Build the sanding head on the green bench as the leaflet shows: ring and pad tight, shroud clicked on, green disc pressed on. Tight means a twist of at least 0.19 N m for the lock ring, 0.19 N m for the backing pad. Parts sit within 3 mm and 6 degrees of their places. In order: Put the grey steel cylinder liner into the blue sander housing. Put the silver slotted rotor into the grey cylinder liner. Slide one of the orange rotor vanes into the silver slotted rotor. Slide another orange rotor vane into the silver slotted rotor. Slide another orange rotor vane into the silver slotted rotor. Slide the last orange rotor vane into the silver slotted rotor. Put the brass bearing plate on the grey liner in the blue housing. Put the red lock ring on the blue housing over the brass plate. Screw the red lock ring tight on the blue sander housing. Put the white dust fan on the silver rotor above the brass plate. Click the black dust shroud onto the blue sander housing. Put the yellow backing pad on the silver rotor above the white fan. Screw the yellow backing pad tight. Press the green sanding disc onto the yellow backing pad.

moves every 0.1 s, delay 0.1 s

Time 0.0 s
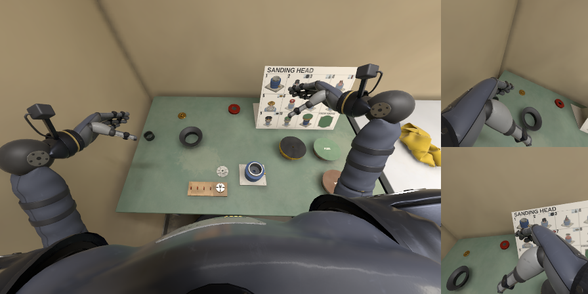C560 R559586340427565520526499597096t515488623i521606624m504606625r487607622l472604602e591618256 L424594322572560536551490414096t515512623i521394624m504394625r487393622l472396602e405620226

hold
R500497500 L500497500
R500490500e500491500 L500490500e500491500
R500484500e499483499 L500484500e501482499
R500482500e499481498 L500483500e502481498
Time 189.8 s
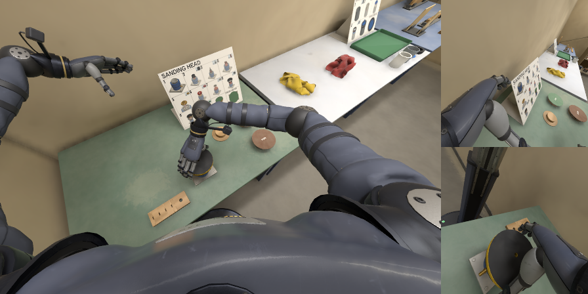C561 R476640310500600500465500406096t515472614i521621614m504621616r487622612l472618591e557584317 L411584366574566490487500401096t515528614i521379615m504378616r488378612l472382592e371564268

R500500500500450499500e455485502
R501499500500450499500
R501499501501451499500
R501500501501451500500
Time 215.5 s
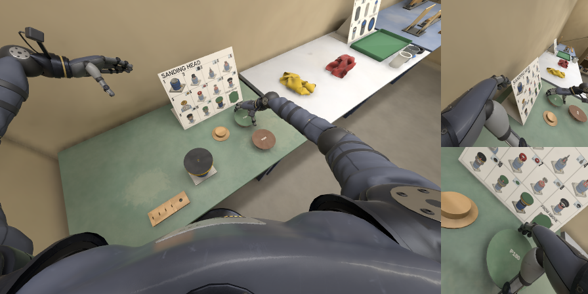C561 R534663388500600500432500574096t515474614i521619615m504620617r487621613l472616593e586593303 L411584366574566490487500401096t515528614i521379615m504378616r488378612l472382592e371564268

Rt500501501i500496503m500495503r500493504l500495504
Rt500503502i500494504m500494503r500494504l500495504
Rt500504502i500494503m500494503r500495503l500496503
Rt500503502i500499500m500495503r500495503l500495503
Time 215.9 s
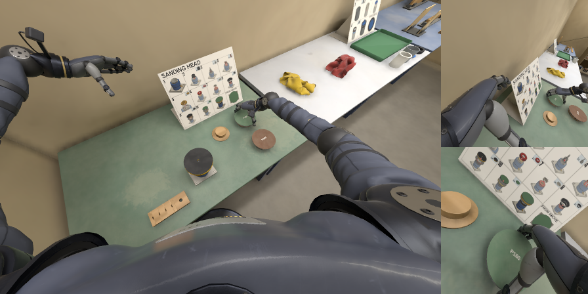C561 R534663388500600500432500574096t515476616i521615619m504614621r487613618l472610598e585593303 L411584366574566490487500401096t515528614i521379615m504378616r488378612l472382592e371564268

Ri500496502m500499500r500495502l500496503
Rt499508503i500492503m500498500
Rt499515505i500488505m500496500
R500500499t499518505i500487505m500494501r500498501
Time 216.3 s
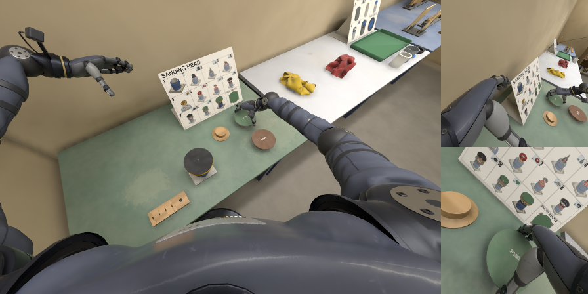C560 R534663388500600500432500574096t515478618i521614619m504613622r487609620l471606601e585593303 L411584366574566490487500401096t515528614i521379615m504378616r488378612l472382592e371564268

Rt499516505r500497501
Rt499514504i499485505m500493501r501496501
R500499500r501495501
R500488500
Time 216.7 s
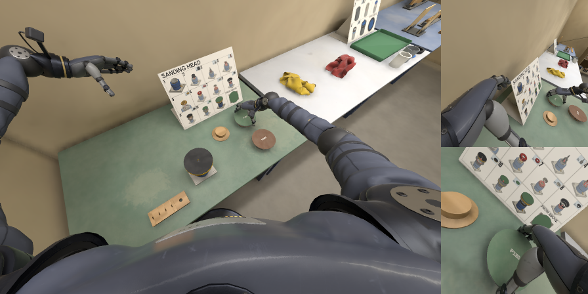C560 R534663388500600500432500573096t516480619i521615619m504613621r487609620l472606601e586593303 L411584366574566490487500401096t515528614i521379615m504378616r488378612l472382592e371564268

R500476500e511488502
R499468499
R498467496
R493471490t497513504r501497501
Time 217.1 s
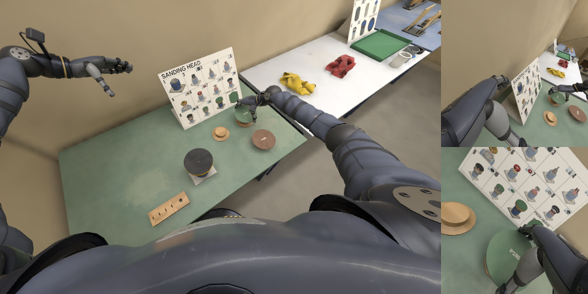C561 R534653387500600500432500574096t516480619i521615619m504613621r487609620l472606601e590590303 L411585366574566490487500401096t515528614i521379615m504378616r488378612l472382592e371564268

R486475483500501500500
R480482473500502500500
R475488465499502500500
R471491460499502500500
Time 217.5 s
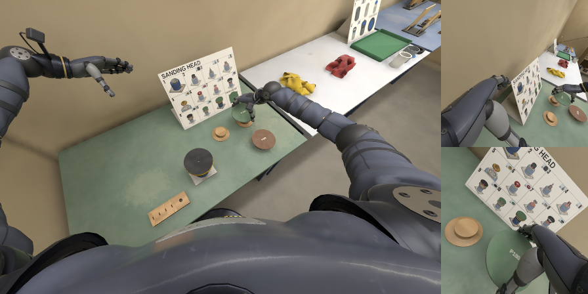C561 R527643378500600501434500575096t515479619i521614620m504613621r487609620l472606601e595587301 L411585366574566490487500401096t515528614i521379615m504378616r488378612l472382592e371564268

R470492459500502500500
R469492459500502500500
R468492459499502500500
R468492459499502500500
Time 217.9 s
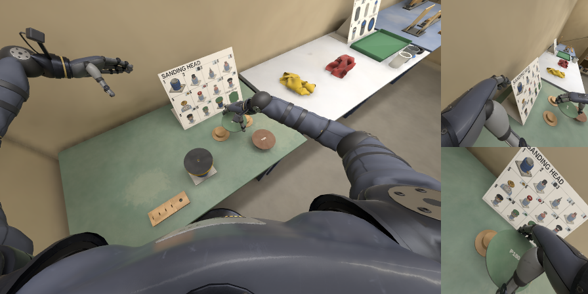C560 R513640361500600501436500577096t515479619i521614620m504613621r488609620l472606601e597590298 L411585366574566490487500401096t515528614i521379615m504378616r488378612l472382592e371564268

R469493459500502500500t498513503m501494501
R469493458500502500500
R470492458499502500500e483512502
R470492459499502500500e479512503
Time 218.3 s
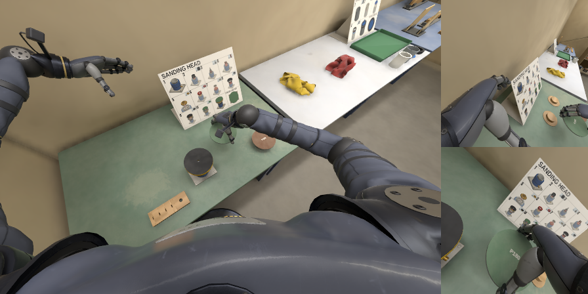C560 R499636342500600501439499579096t515480619i521614619m504613621r488609620l472606601e592596297 L411585366574566490487500401096t515528614i521379615m504378616r488378612l472382592e371564268

R469492459t498511503m501493502r500495502e474514502
R469493459500502500500e470516500
R469493459e467516500
R472493462500502500500e466514500
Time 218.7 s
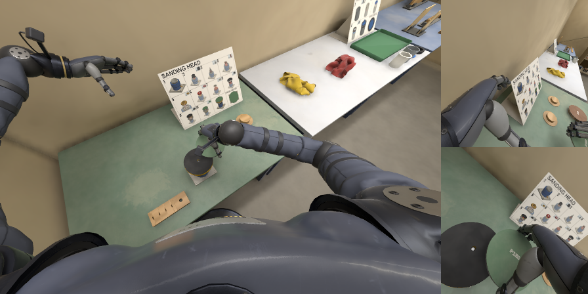C561 R486633324500600501442499581096t515479619i521614619m504613622r487609621l472606601e581602297 L411584366574566490487500401096t515528614i521379615m504378616r488378612l472382592e371564268

R475494467t497510502i498485505r501494502
R481497475
R487502482499501499500
R494507490
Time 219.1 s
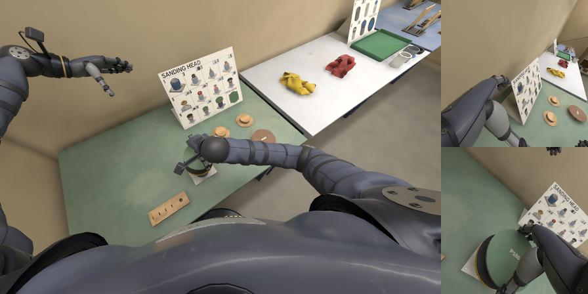C560 R476631312500600501443499582096t515479618i521614619m504613622r487609621l472606601e568608297 L411584366574566490487500401096t515528614i521379615m504378616r488378612l472382592e371564268

R498510497500500500500
R501507500
R501502500
hold
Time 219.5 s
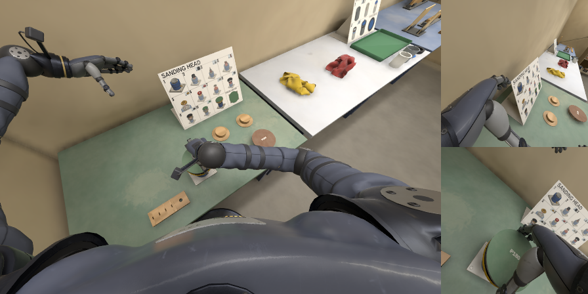C561 R475634310500600500444500583096t515479618i521614619m504613622r487609621l472606601e566609295 L411584366574566490487500401096t515528614i521379615m504378616r488378612l472382592e371564268

hold
R499505501
R500509501
R501510501
R500509500
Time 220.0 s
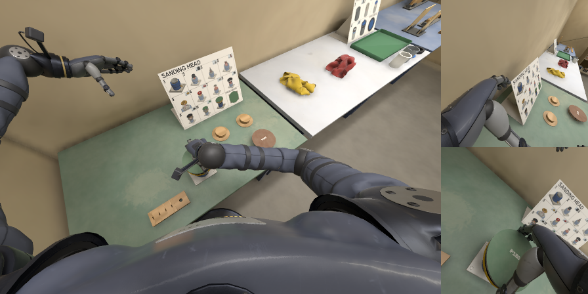C560 R475636310500600500444500583096t515479618i521614619m504613622r487609621l472606601e567610295 L411584366574566490487500401096t515528614i521379615m504378616r488378612l472382592e371564268

R500508500
R500506500
R500505500
R500505500500499500500
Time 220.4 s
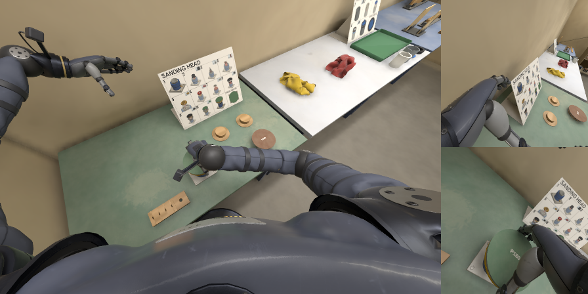C560 R475638311500600500444500583096t515479618i521614619m504613622r487609621l472606601e567610294 L411584366574566490487500401096t515528614i521379615m504378616r488378612l472382592e370564268

R500504500500495500500
R500504500499491500500
R501504500499490500500t498510503i499484505
R501504500500492500500
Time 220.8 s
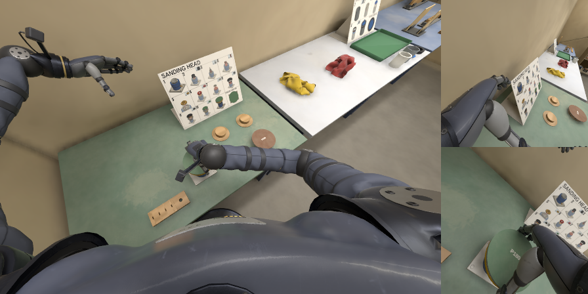C560 R474638310500600500438500578096t515479618i520614619m504613622r487609621l472606601e569609295 L411584366574566490487500401096t515528614i521379615m504378616r488378612l472382592e370564268

hold
hold
hold
R501501500
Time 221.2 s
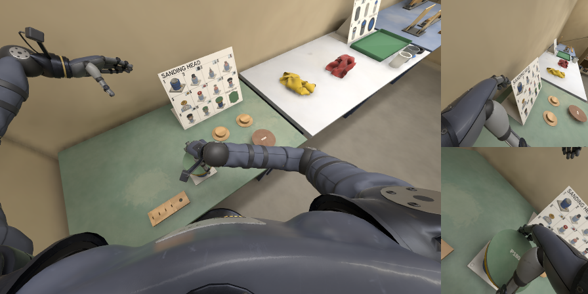C560 R474638310499600501433499574096t515478618i520614620m504612622r487608621l472606601e570608295 L411584366574566490487500401096t515528614i521379615m504378616r488378612l472382592e370564268

R501499500500499499500
R501499500
hold
hold
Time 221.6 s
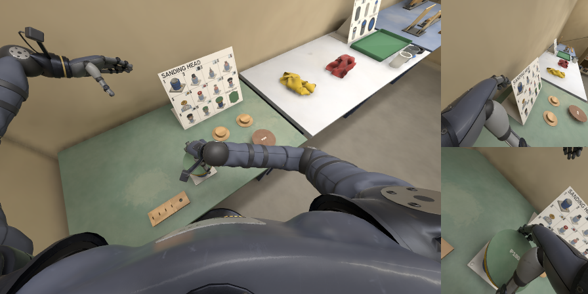C561 R475638310500600500432500574096t515479618i521614620m504612622r487608621l472606601e571608295 L411584366574566490487500401096t515528614i521379615m504378616r488378612l472382592e371564268

hold
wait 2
R501499500
hold
hold
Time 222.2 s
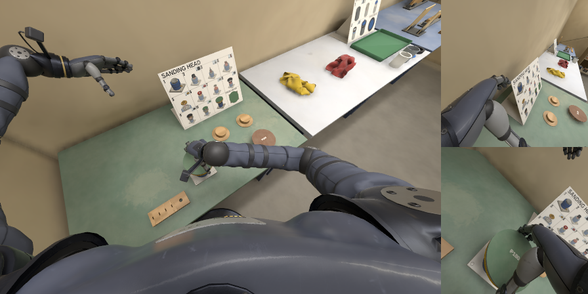C561 R475638310500600500432500573096t515479618i521614620m504612622r487608621l472606601e571608295 L411584366574566490487500401096t515528614i521379615m504378616r488378612l472382592e371564268

hold
R500502500
R500504500t499509503i500488504m500495501r501496501
Rt499503501i500496502m500498500r500499500
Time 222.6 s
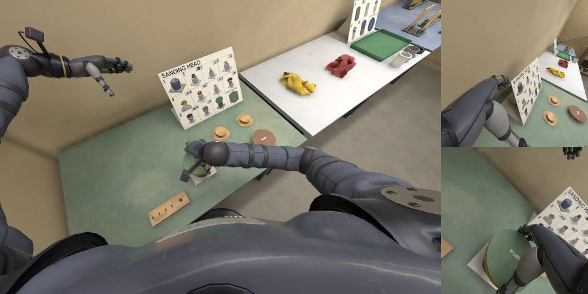C560 R475638310500600501432500573096t516479618i521614620m504612622r487608621l472606601e571608295 L411584366574566490487500401096t515528614i521379615m504378616r488378612l472382592e371564268

Rt500499500i500501500m500501500r500501500l500501499
Rt500498499i500502499m500502499r500502499l500502498
R501502500t500497498i499502498m500503498r500503498l500504497
Rt504496497i499503497m500504497r500504497
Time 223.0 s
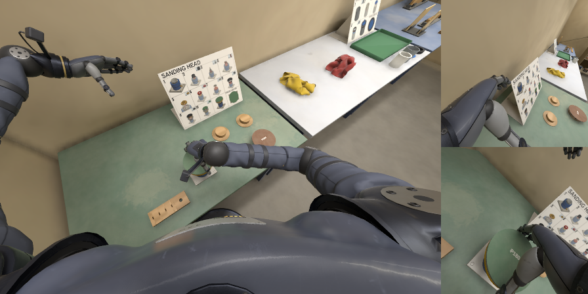C560 R475638310500600500432500573096t516476617i521617618m504614621r487610620l472605602e571608295 L411584366574566490487500401096t515528614i521379615m504378616r488378612l472382592e371564268

Rt501492494i500508493m500509493r500512492l499514489
Rt495495495r500510493l499512490
Rt497498498i500504497r500509494
Rr500505496l499505495
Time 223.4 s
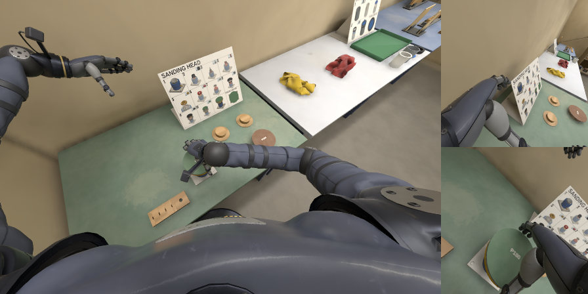C560 R475639310500600500432500573096t515469612i521624612m504623615r487621613l471617593e571608295 L411584366574566490487500401096t515528614i521379615m504378616r488378612l472382592e371564268

Ri500499501
R500499500e501497503
R500493500
R501486500t500497497i500504496m500505496r500504497l499503497
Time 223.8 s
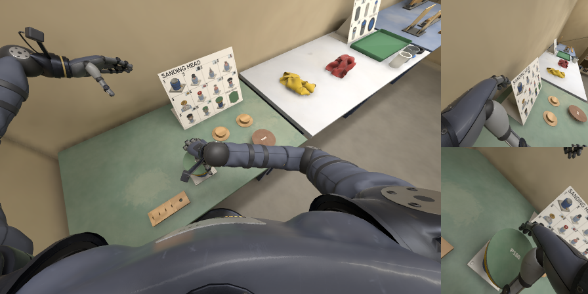C560 R475638310500600501432500573096t515470613i521623613m504624614r487625610l470621589e571608296 L411584366574566490487500401096t515528614i521379615m504378616r488378612l472382592e371564268

R504478504498501502500t500494494i500507494m500507494r500506495l499505494
R510473511497502505500t500495495i500506495l499504495
R522476522494504509500t500497496
R534483531491506513500
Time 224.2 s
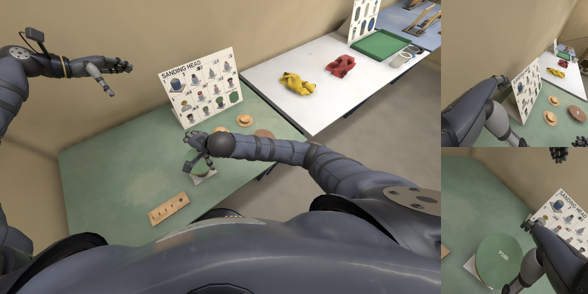C560 R478628314495600497434498575096t515465607i521629607m504630608r487630605l469625584e573605298 L411584366574566490487500401096t515528614i521379615m504378616r488378612l472382592e371564268

R541488533490507514500
R543488531490508515500e554479483
R543488528490508515500
R543488526490507515500
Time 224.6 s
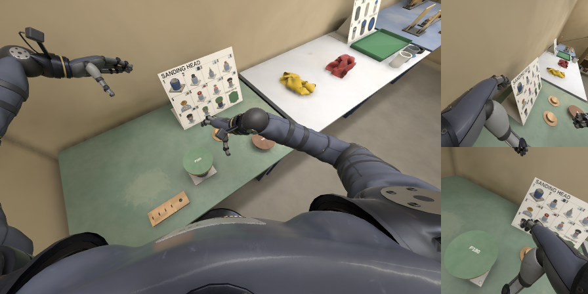C561 R495623327473595485443497582096t515464606i521630607m504631608r487631605l469625583e594598292 L411584366574566490487500401096t515528614i521379615m504378616r488378612l472382592e370564268

R543488525490507515500
R543488526491507515500
R541489524491507515500
R538489522491507514500
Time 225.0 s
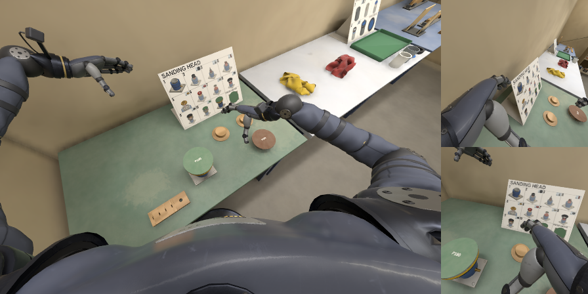C560 R513617338450583476452497588096t515464606i521630607m504631608r487631605l469625583e613587283 L411584366574566490487500401096t515528614i521379615m504378616r488378612l472382592e371564268

R533491519492506512500
R528492516493505510500
R523492514495503507500
R520492513497502504500
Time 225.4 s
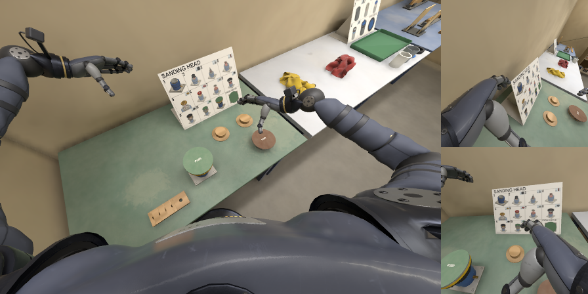C560 R527612345435571473460499592096t515464606i521630607m504631608r487631605l469625583e620581276 L411584366574566490487500401096t515528614i521379615m504378616r488378612l472382592e371564268

R516493510498501502500
R512495507
R506497504
hold
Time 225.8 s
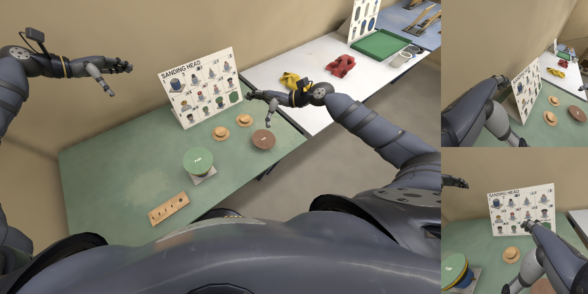C561 R533610349433568472462500592096t515464606i521630607m504631608r487631605l469625583e621580275 L411584366574566490487500401096t515528614i521379615m504378616r488378612l472382592e370564268

hold
hold
hold
hold
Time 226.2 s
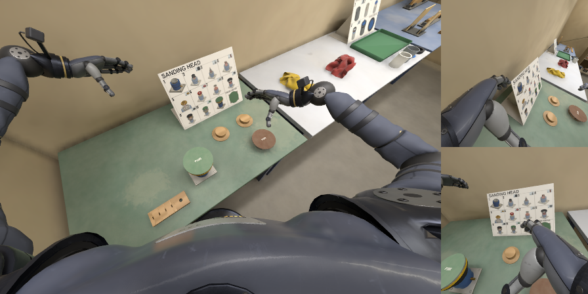C561 R533609350433568472461500592096t515464606i521630607m504631608r487631605l469625583e621579275 L411584366574566490487500401096t515528614i521379615m504378616r488378612l472382592e371564268

R499500500
hold
hold
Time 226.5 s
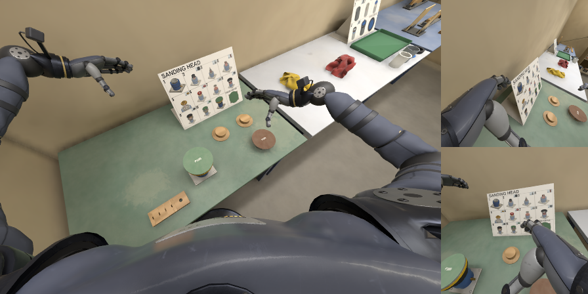C560 R533609350433568472461500592096t515464606i521630607m504631608r487631605l469625583e621580276 L411584366574566490487500401096t515528614i521379615m504378616r488378612l472382592e370564268

hold
hold
hold
hold
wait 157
done
